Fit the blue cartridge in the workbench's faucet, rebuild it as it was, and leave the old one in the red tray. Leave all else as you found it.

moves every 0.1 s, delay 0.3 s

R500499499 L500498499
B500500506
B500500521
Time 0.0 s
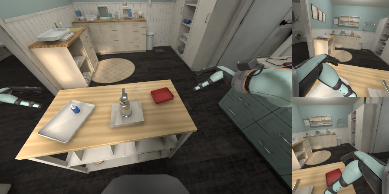C547 R548556323430564532538496592081t513490603i518589604m503590605e628565258 L399567311561564547559502419081t513510603i518411604m503411605e371582212

B500500538
B500500548
B500500549
B500500539
L501499499 B500500522
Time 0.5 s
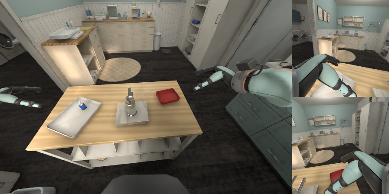C547 R547556323430564532538496592081t513490603i518589604m503590605e628565255 L399567311561564546559502419081t513510603i518411604m503411605e370582214

hold
hold
hold
hold
hold
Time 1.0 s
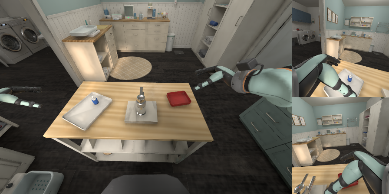C547 R547556323430564532538496592081t513490603i518589604m503590605e628565258 L399567311561564546559502419081t513510603i518411604m503411605e371582212

hold
R499499498500499501500
R496499497498498503500e501502500
R492499495496496506500e500499500
R488499493494494509500e500500500
R484498491493492512500e500502500
R480496489491491516500e499502501
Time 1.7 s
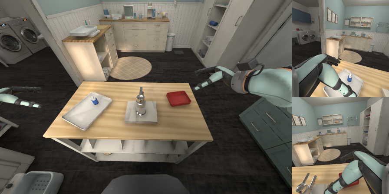C547 R546556322428563530537498593081t513490603i518589604m503590605e627566258 L399567311561564546559502419081t513510603i518411604m503411605e371582212

R478493486488490520500e499502500
R477489484486489523500e499503500
R478483483483489527500e500504500
R480475484480490532500e500504500
R484468487478491536500e499504500
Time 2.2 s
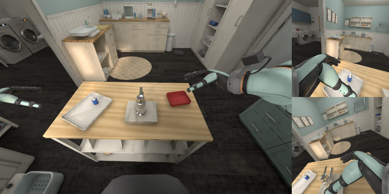C547 R536554317411545509520521596081t513490603i518589604m503590605e627566258 L399567311561564546559502419081t513510603i518411604m503411605e371582212

R490462491475492539500e499505500
R499458498471493542500e498506500
R508455508468496544500e498506500
R518456519465499545500e498506501
R527462529463501546500e498506501
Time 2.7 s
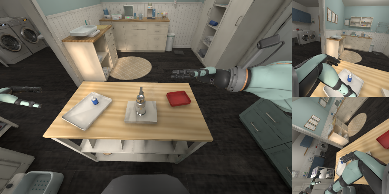C547 R526540309401491486484554583081t513490603i518589604m503590605e627567258 L399567311561564546559502419081t513510603i518411604m503411605e371582212

R536472540460503546500e498506501
R543486548458505546500
R546502552456507544500e499506500
R547518552455509542500
R546535549455510539500e499504500
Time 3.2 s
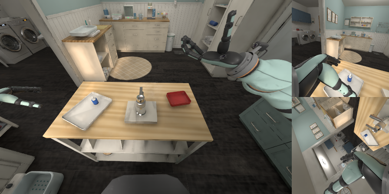C547 R538514323451416523425555538081t513490603i518589604m503590605e626569259 L399567311561564546559502419081t513510603i518411604m503411605e371582212

R541548542455511536500e498504501
R535557533455512533500e498502502
R529563522456511529500e499502501
R522566511457510526500e499502501
R515563501460510522500e499501501
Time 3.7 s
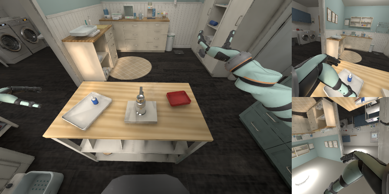C547 R565529353518454587403509524081t513490603i518589604m503590605e626572259 L399567311561564546559502419081t513510603i518411604m503411605e371582212

R510557493463509518500e499501501
R506551488466507515500e499501502
R502544484470506513500e499500502
R500535483475505510500e499500502
R500527483479504508500e499500502
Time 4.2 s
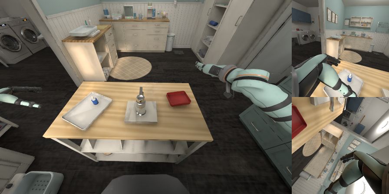C547 R576564359538532587410491542081t513490603i518589604m503590605e625574258 L399567311561564546559502419081t513510603i518411604m503411605e371582212

R499521485483503506500e499500502
R499514488487501504500e499500502
R499508492492501502500e499500502
R500503496496501501500e499500502
R500499498
